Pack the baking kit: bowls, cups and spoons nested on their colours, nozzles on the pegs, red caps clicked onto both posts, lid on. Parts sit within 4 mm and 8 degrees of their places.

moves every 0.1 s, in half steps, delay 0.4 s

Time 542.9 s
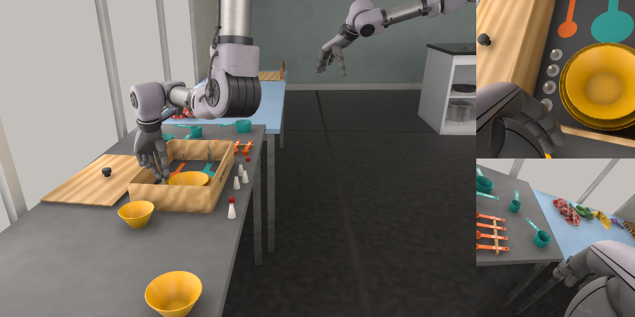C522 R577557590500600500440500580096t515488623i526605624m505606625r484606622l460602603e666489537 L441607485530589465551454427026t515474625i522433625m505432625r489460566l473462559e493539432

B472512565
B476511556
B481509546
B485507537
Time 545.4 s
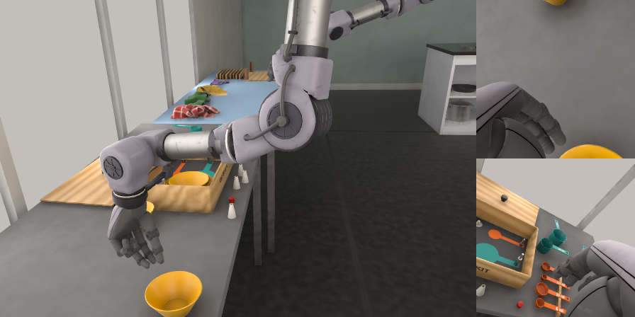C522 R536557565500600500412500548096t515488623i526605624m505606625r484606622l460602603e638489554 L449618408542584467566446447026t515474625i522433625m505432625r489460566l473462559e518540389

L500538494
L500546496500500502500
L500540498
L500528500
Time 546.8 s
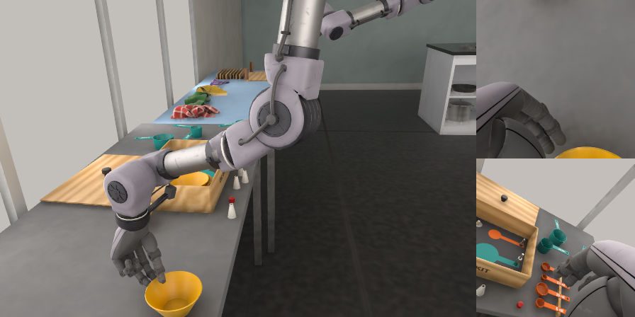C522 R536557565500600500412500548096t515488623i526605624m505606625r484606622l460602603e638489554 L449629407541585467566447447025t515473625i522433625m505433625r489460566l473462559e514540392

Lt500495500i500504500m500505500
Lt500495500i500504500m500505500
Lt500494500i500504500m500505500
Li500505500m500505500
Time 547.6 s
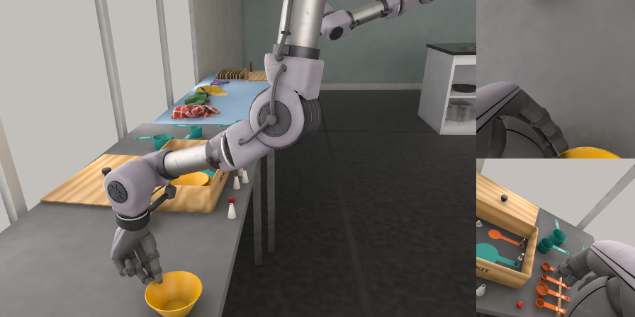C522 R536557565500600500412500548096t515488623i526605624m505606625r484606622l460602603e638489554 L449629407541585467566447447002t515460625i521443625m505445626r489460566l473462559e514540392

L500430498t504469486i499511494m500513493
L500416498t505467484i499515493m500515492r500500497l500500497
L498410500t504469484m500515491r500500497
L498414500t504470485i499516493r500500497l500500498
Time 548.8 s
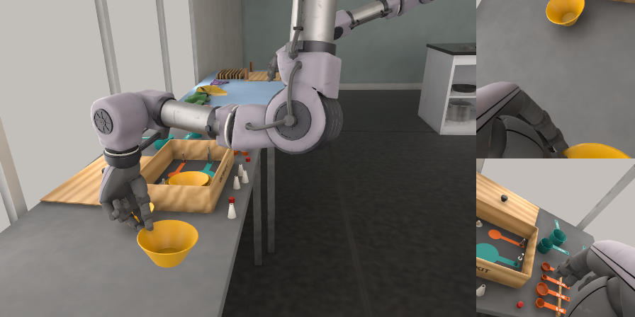C522 R536557565500600500412500548096t515488623i526605624m505606625r484606622l460602603e638489554 L449596407541585467566447447000t515457624i521445625m505447625r489460559l473462554e519538381

B504496496
B510489491
B518480484
B525472477
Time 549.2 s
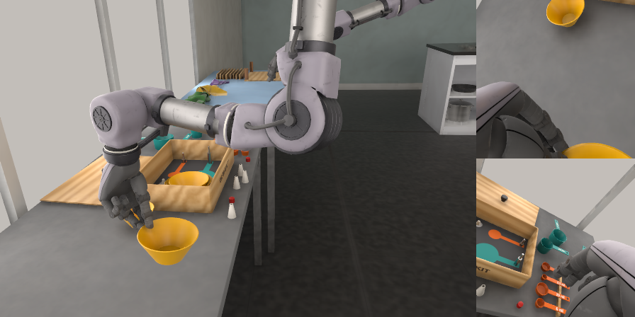C522 R536557565500600500412500548096t515488623i526605624m505606625r484606622l460602603e638489554 L449595407541585467566447447000t515457624i521445625m505448625r488458557l473461552e519538380

B531465471
B536459467
B539455464
B542452461
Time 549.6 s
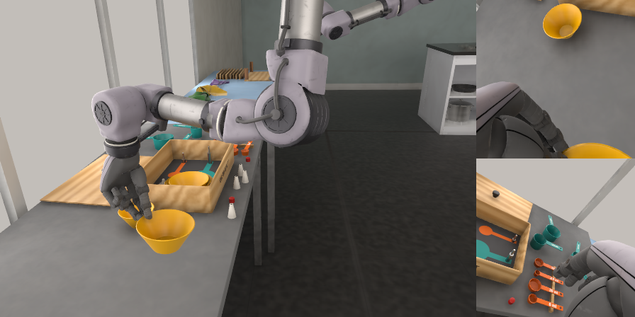C522 R539558573500600500414500551096t515488623i526605624m505606625r484606622l460602603e639489557 L446595419540585465564447445000t515457624i521445625m505448625r488458556l472461551e516538388

B543451459
B541452460
B540453462
B538456464
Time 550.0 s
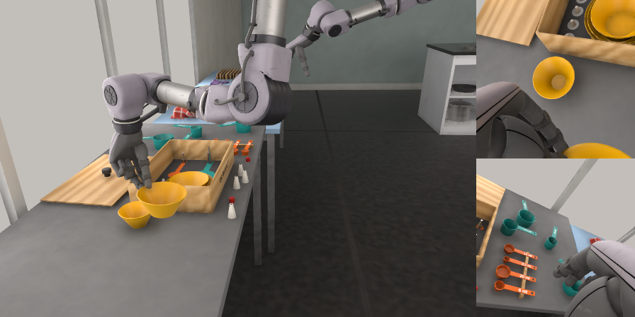C522 R547558599500600500420500560096t515488623i526605624m505606625r484606622l460602603e645489572 L439595455536585461558447438000t515457624i521445625m505448625r488458556l472461551e506538415

B535460467
B530467472
B524473477
B518480483
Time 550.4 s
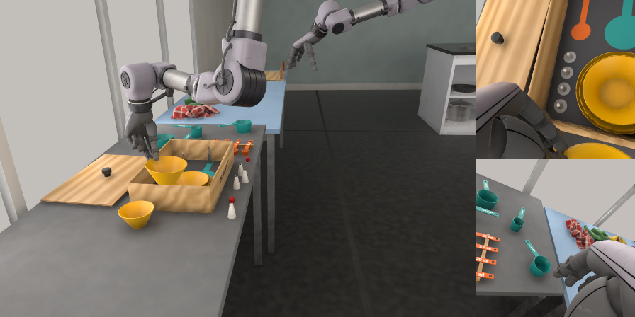C522 R561557628500600500428500569096t515488623i526605624m505606625r484606622l460602603e654489589 L435595498531585457550447432000t515457624i521445625m505448625r488458556l472461551e497538450

B510489491
hold
hold
hold
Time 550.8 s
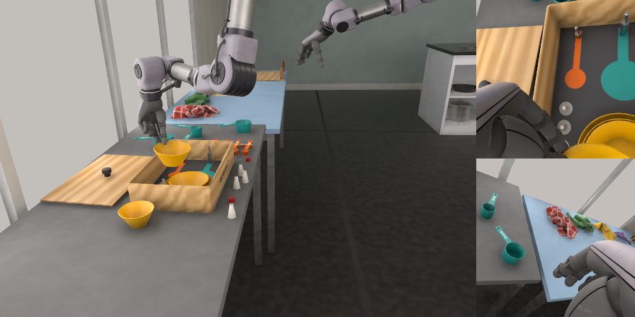C522 R571557646500600500434500575096t515488623i526605624m505606625r484606622l460602603e662489600 L436595528528585455544447428000t515457624i521445625m505448625r488458556l472461551e493538476

hold
hold
hold
L508514498502498500500i499517492r500499500l500499500
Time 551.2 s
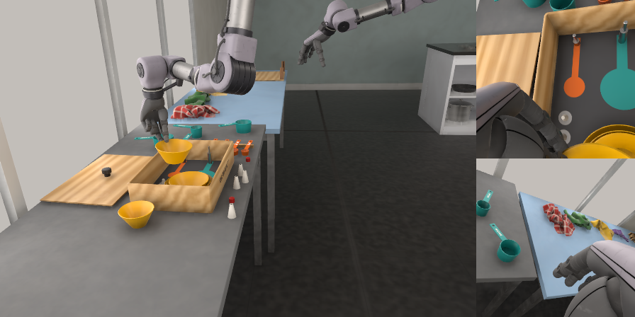C522 R573557648500600500434500575096t515488623i526605624m505606625r484606622l460602603e664489602 L436595530527585454544447427000t515457624i521445625m505448625r488458556l472461551e493538481

L516530497504494502500
L530552494506490504500
L538566492506490504500
L534558492506492504500
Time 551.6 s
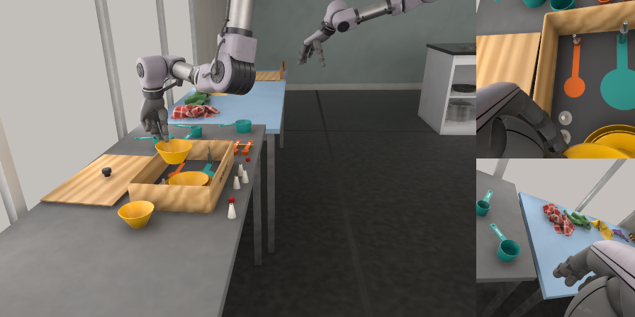C522 R573557648500600500434500575096t515488623i526605624m505606625r484606622l460602603e664489602 L436596530527585455544447427000t515457624i521445625m505448625r488458556l472461551e493538481

L524540495504494504500
L510518499502496502500
hold
hold
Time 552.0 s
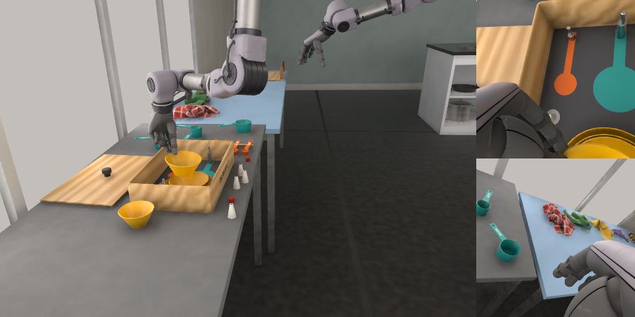C522 R573557648500600500434500575096t515488623i526605624m505606625r484606622l460602603e664489602 L443608529528587460550451428000t515457624i521446625m505448625r488457556l472460551e500539480

hold
L498508496500500496500
L495516490500500492500
L494528492500500492500
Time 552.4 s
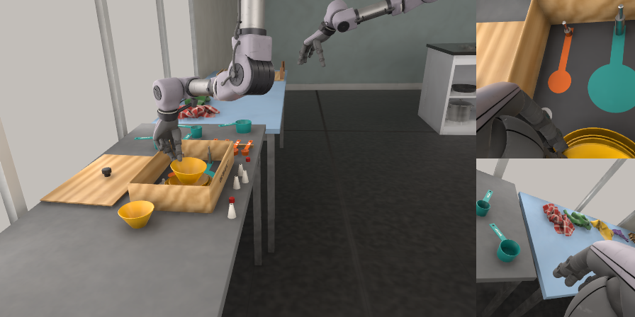C522 R573557648500600500434500575096t515488623i526605624m505606625r484606622l460602603e664489602 L445611529528588462552453429000t515457624i521446625m505448625r488457556l472460551e504539479

L498536496500500494500
L500534498
L500528500
L500516500
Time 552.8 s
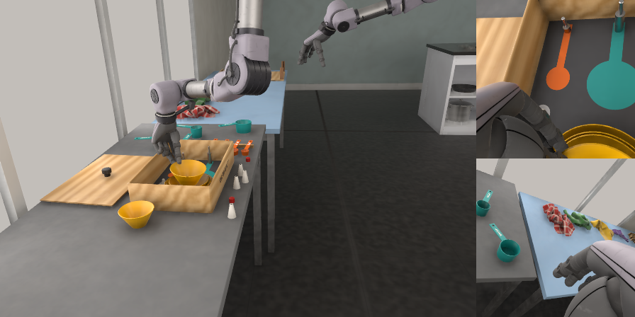C522 R573557648500600500434500575096t515488623i526605624m505606625r484606622l460602603e664489602 L445614527531587462551451429000t515457624i521446625m505448625r488457556l472460551e502538479

hold
hold
hold
L500500500t504477490i499513494m500511494
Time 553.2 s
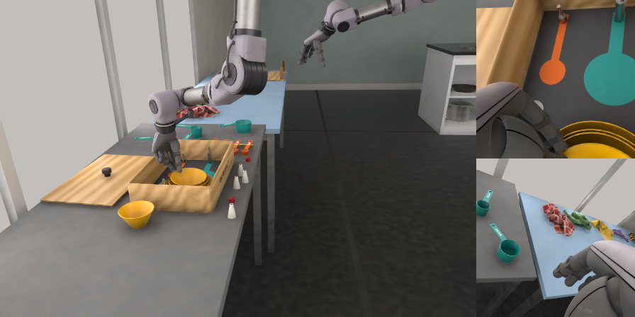C522 R573557648500600500434500575096t515488623i526605624m505606625r484606622l460602603e664489602 L445621527533587462550450429000t515457624i521446625m505448625r488457556l472460551e500539481

L500502500t501492497i500504498m500504498
Lt500501500i500499500m500499500
L500498502
L500494500i500499500m500499500
L500494500t500500499
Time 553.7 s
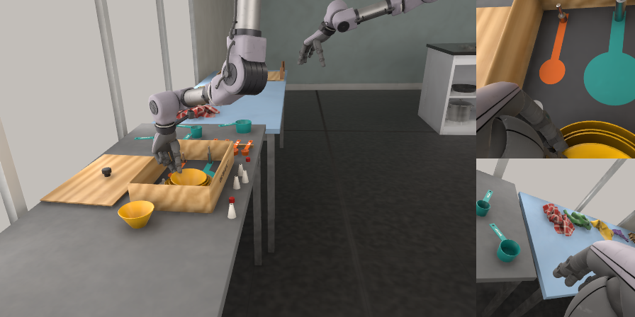C522 R573557648500600500434500575096t515488623i526605624m505606625r484606622l460602603e664489602 L445621527532587462550450429000t515457624i521446625m505448625r488457556l472460551e500539482

L500494500t500502500i500497500m500497500
L500492500t500508499i501493500m500493499r500501503l500501502
L500492500t500512499i501490500m500489499r500501505l500501504
L500490500t500512500i501489500m500489500r500501505l500501504
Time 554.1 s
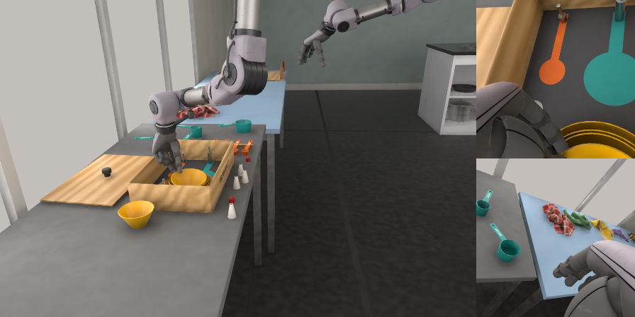C522 R573557648500600500434500575096t515488623i526605624m505606625r484606622l460602603e664489602 L445621527532587462550450429000t515460625i521444625m505446626r488457556l472460551e500539481

L500484500t500510500i501491500m500491500r500501506l500501505
L500480498r500501505l500501504
L500478498i500498500r500501504l500501504
L500480500i500501500r500501502l500501502
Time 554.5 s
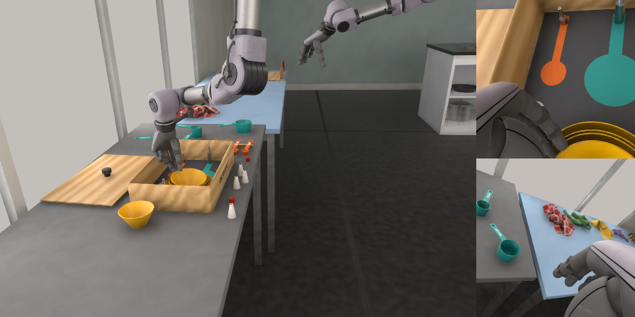C522 R573557648500600500434500575096t515488623i526605624m505606625r484606622l460602603e664489602 L445619527532587462550450429013t515466624i522437625m505439625r488458558l472461553e500539481

L500488500i500502500r500501501
L500496500
hold
hold
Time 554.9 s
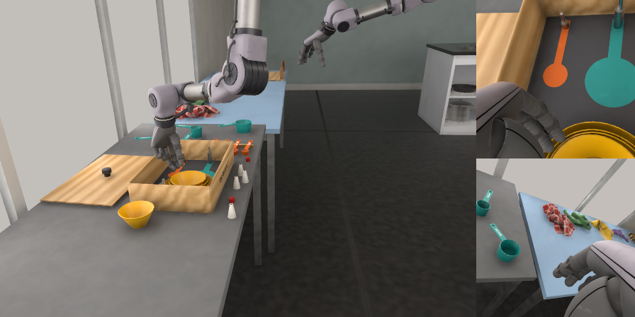C522 R573557648500600500434500575096t515488623i526605624m505606625r484606622l460602603e664489602 L445615527532587462550450429031t515475624i523428625m505431625r489459565l473462558e500538479

L508500492498498500500t500504500i500496500m500496500
L519502479498494500500t500505500i500495500m500495500
L538506462498486502500
L551508447498480504500
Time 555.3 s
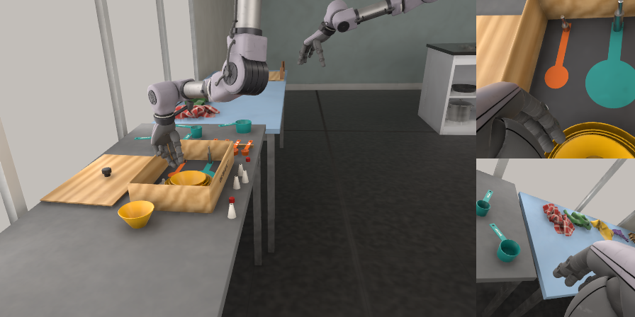C522 R573557648500600500434500575096t515488623i526605624m505606625r484606622l460602603e664489602 L445614527533587462550450429031t515476624i523430625m505430625r489460566l473462559e500538478

L559510439498478502500
L557508441498480502500
L542506456498484502500
L525506475498490502500
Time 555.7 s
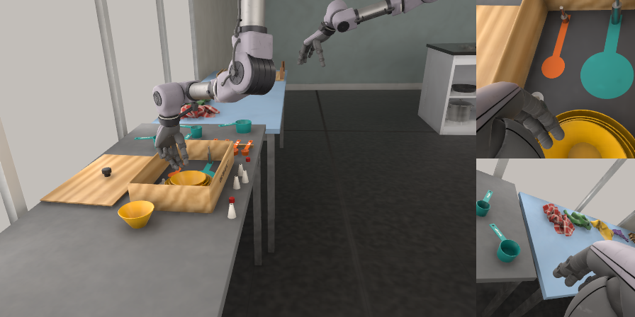C522 R573557648500600500434500575096t515488623i526605624m505606625r484606622l460602603e664489602 L450614521534586463555450433040t515480624i523426625m505426625r489460566l473462559e504537474

L511514489
L504526496500498500500
L502530494
L505526490
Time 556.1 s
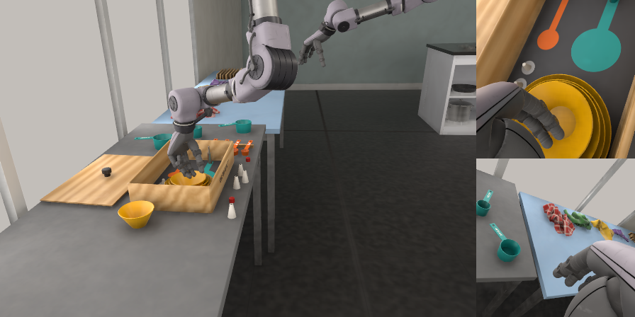C522 R573557648500600500434500575096t515488623i526605624m505606625r484606622l460602603e664489602 L461616510538587467565450442040t515481624i523425625m505425625r489460566l473462559e515533463

L507516488
L504502492
L500484498
L498468504
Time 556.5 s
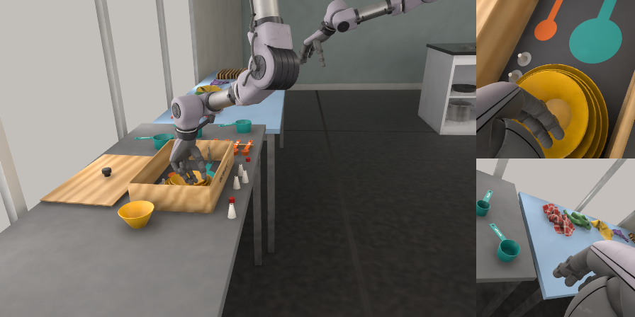C522 R573557648500600500434500575096t515488623i526605624m505606625r484606622l460602603e664489602 L462621509538587467566450443040t515481624i523425625m505425625r489460566l473462559e516533464

L498462504
L500464500
L500478498
L500492500
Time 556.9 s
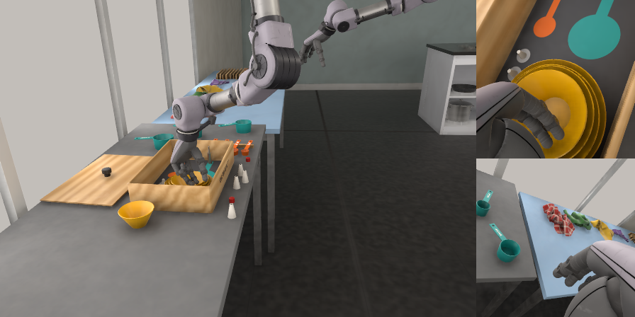C522 R573557648500600500434500575096t515488623i526605624m505606625r484606622l460602603e664489602 L463620507538587467566450443040t515481624i523425625m505425625r489460566l473462559e517532462

hold
hold
L494488498t500498500i500501500m500501500
L482476493t500495500i500505500m500505500
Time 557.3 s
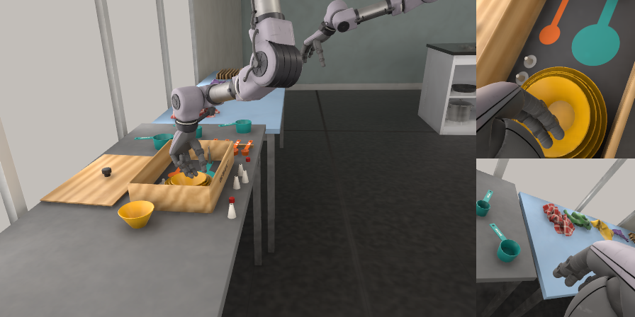C522 R573557648500600500434500575096t515488623i526605624m505606625r484606622l460602603e664489602 L463614508538587467566450443040t515481624i523425625m505425625r489460566l473462559e517530459

L453470481
L427472472498498498500i500504500m500505500
L410478467t500500501i500501500m500501500
L406490467498498498500t500494499i500503499m500503499
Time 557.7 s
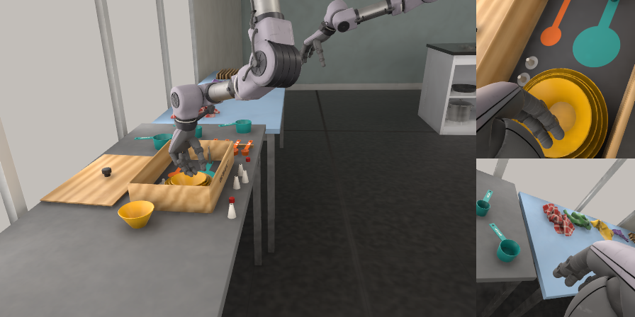C522 R573557648500600500434500575096t515488623i526605624m505606625r484606622l460602603e664489602 L462612508538587468566450443039t515480624i523426625m505426625r489460566l473462559e516530459

L402496465t500501500i500501500m500501500
L402500465500498500500t500499500i500499500m500500501
L404506463498498498500t501491498i500504500m500504499r500500499l500500499
L406514465t500500501i500500501m500501500r500500501l500500501
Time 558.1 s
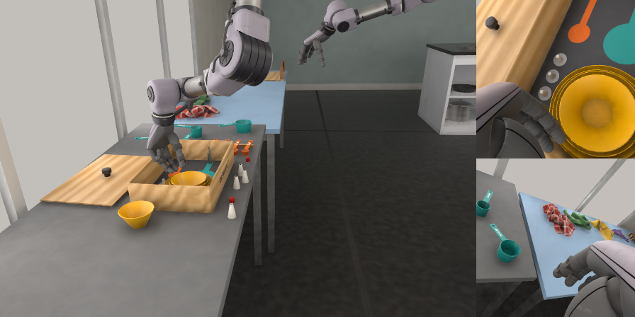C522 R573557648500600500434500575096t515488623i526605624m505606625r484606622l460602603e664489602 L446607501539586467566449445031t515476624i523430625m505431625r489460566l473462559e500526451

L413530471500498500500t500496499i500502500m500503499r500499500l500500501
L427544474t499504501i500499500m500498501r500500501l500500501
L459544484
L484536493
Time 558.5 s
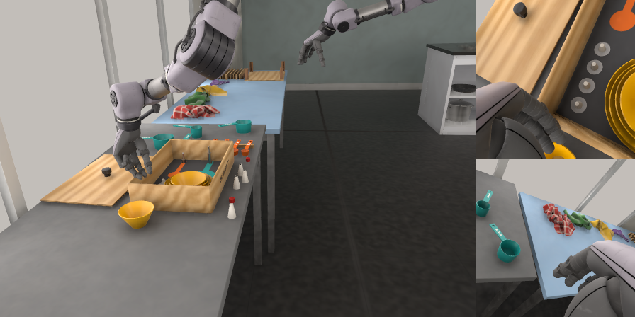C522 R573557648500600500434500575096t515488623i526605624m505606625r484606622l460602603e664489602 L424608493541585467565447446023t515471623i522433625m505433625r489460565l473462559e481521450

L496522500
Lt500501500
hold
L502500498
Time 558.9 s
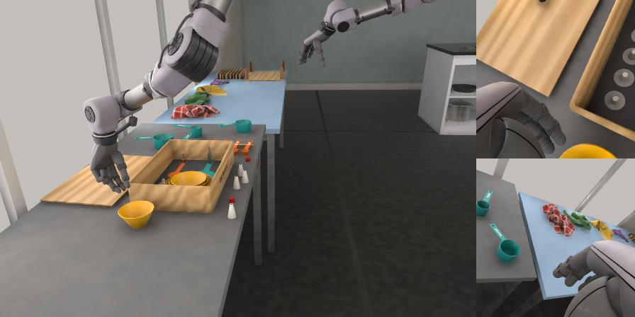C522 R573557648500600500434500575096t515488623i526605624m505606625r484606622l460602603e664489602 L411616488542585467566447447025t515473624i522433625m505433625r489460566l473462560e472524460

L502502498
L500510498
L500522498
L500538498
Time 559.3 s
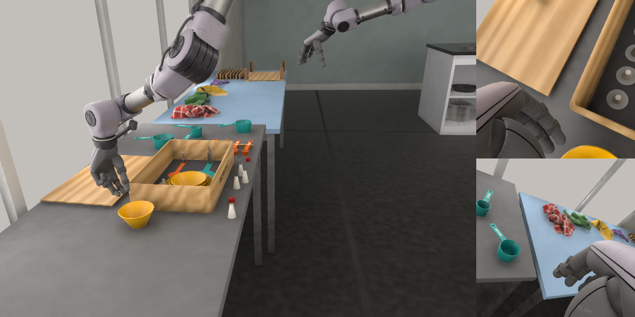C522 R573557648500600500434500575096t515488623i526605624m505606625r484606622l460602603e664489602 L411618489541585467566447447026t515474624i522432625m505432625r489460566l473462560e472525463

L500548498
L500540500498500500500
L500528500
L500514500
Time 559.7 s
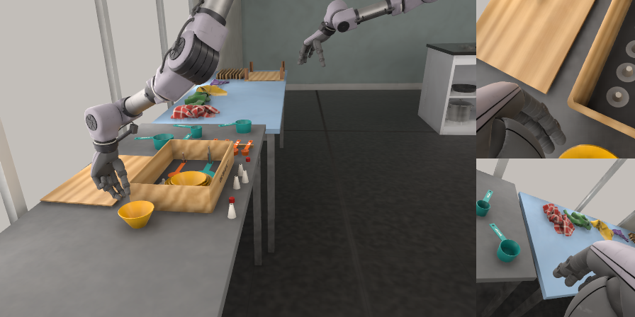C522 R573557648500600500434500575096t515488623i526605624m505606625r484606622l460602603e664489602 L411621488541585467566447447026t515474624i522432625m505432625r489460566l473462560e472526465

hold
hold
hold
Lt500497500i500503500m500504500
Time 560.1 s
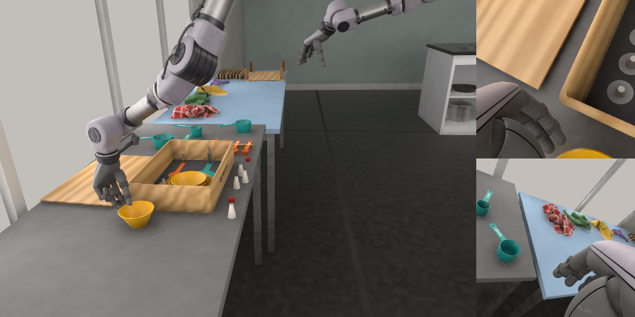C522 R573557648500600500434500575096t515488623i526605624m505606625r484606622l460602603e664489602 L411629488542584466566446447026t515474624i522432625m505432625r489460566l473462560e470529473

Lt500496500i500504500m500505500
Lt500496500m500505500
Lt500496500i500504500m500505500
Lt500496500i500504500m500505500
Li500504500m500505500
Lt500496500i500504500m500506500
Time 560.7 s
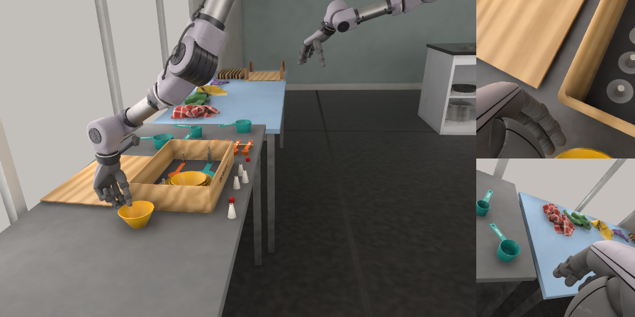C522 R573557648500600500434500575096t515488623i526605624m505606625r484606622l460602603e664489602 L411629488542584466566446447022t515472624i522435625m505435625r489460566l473462560e470529474

Lt500496500i500504500m500506500
Lt500496500i500505500m500506500
Lt500496500i500505500m500505499
Lt500496500i500505500
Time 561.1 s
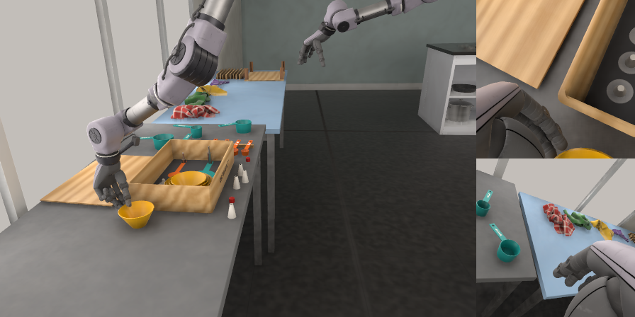C522 R573557648500600500434500575096t515488623i526605624m505606625r484606622l460602603e664489602 L411629488542584466566446447012t515467624i522439625m505441626r489460566l473462560e470529474

Lt500501500i500505500m500501499
Lt501491497i500504498m500506497r500500499l500500499
Lt502481492i499508496m500510495r500500497l500500497
Lt504472487i499510494m500513493
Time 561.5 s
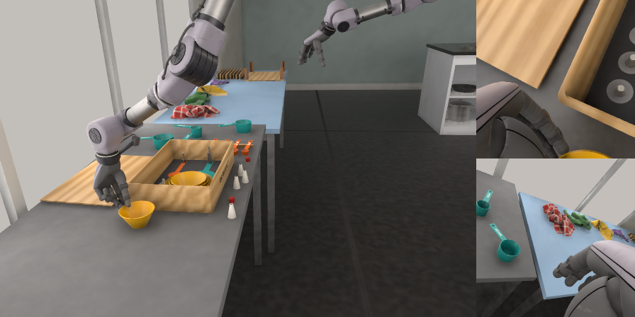C522 R573557648500600500434500575096t515488623i526605624m505606625r484606622l460602603e664489602 L411629488542584466566446447002t515463624i521444625m505447626r489460566l473462560e470529474

Lt503474488i499511495r500500497
L500492500i499512494r500500497l500500498
L500476500r500500497l500500498
L498452498r500500497l500500498
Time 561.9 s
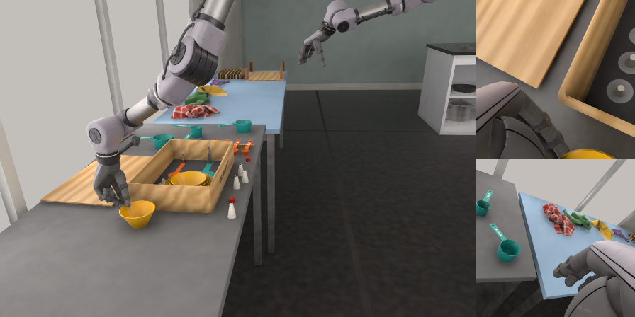C522 R573557648500600500434500575096t515488623i526605624m505606625r484606622l460602603e664489602 L411629488542584466566446447000t515461624i521448625m505449625r489460565l473462559e470529474

L498424498i499512495r500500497l500500498
L504406504502498500500t504473487i499514494m500514492l500499498
L511402513502492500500r500499497l500499498
L528412530502484502500l500499498
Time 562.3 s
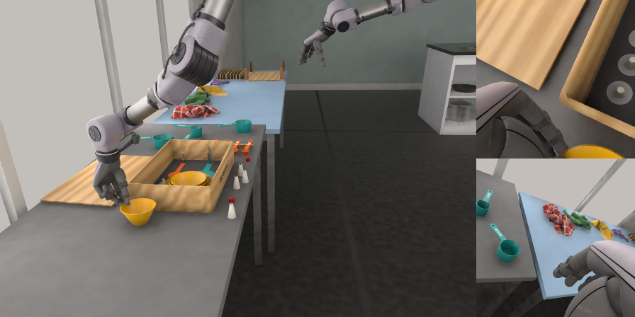C522 R573557648500600500434500575096t515488623i526605624m505606625r484606622l460602603e664489602 L411627488542585466566447447000t515460623i521447624m505450625r489460561l473462556e471528471

L549432549504476502500m500513493l500499498
L565460562504470502500r500499499
L566482568504466506500
L570498572504464506500
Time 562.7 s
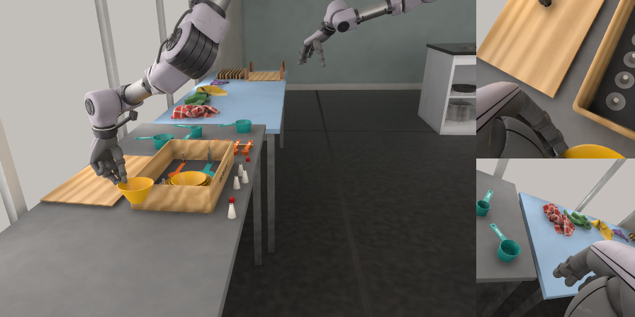C522 R573557648500600500434500575096t515488623i526605624m505606625r484606622l460602603e664488602 L412608489541585468568448448000t515460623i521447625m505450625r489460558l473462553e472520454

L572508572504464506500r500499499l500499499
L564522568504468506500
L555546555502474506500
L538554538500482504500
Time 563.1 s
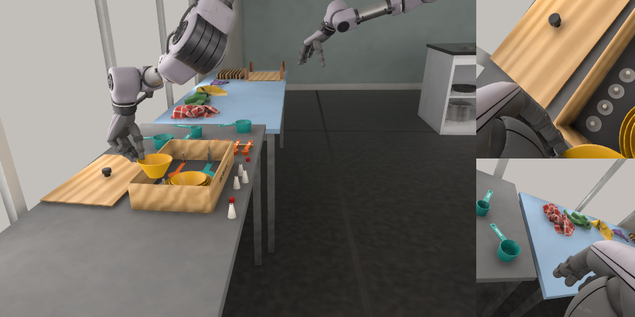C522 R573557648500600500434500575096t515488623i526605624m505606625r484606622l460602603e664489602 L424598502543588479579452463000t515460623i521447625m505450625r488458556l472461552e479519448

L521548519
L504530504500498500500
hold
hold
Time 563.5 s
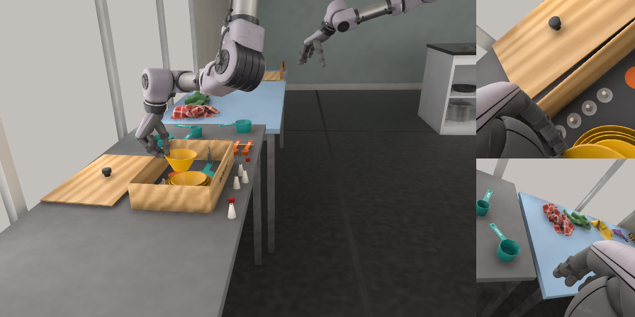C522 R573557648500600500434500575096t515488623i526605624m505606625r484606622l460602603e664489602 L439603517542590492589457483000t515460623i521447625m505450625r488457555l472460551e499532462

hold
hold
hold
L498500498
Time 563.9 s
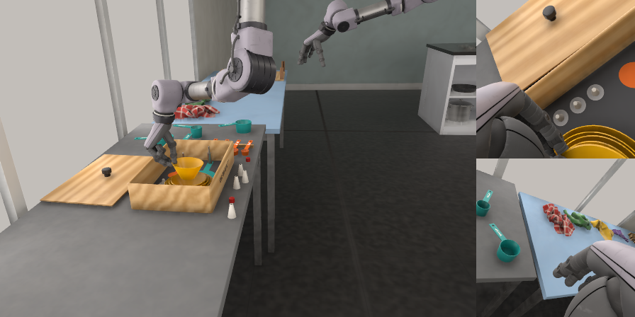C522 R573557648500600500434500575096t515488623i526605624m505606625r484606622l460602603e664489602 L441610519542590493589457486000t515460623i521447625m505450625r488457555l472460551e504535468

hold
hold
hold
L502508494504500504500
L505518488506500508500
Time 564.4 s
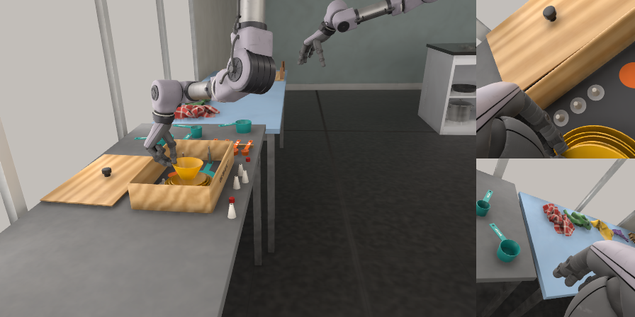C522 R573557648500600500434500575096t515488623i526605624m505606625r484606622l460602603e664489602 L441610519542590493589457486000t515460623i521447625m505450625r488457555l472460551e504535467

L507530488
L502536496502500502500
L500534500
L500526500
L500514500
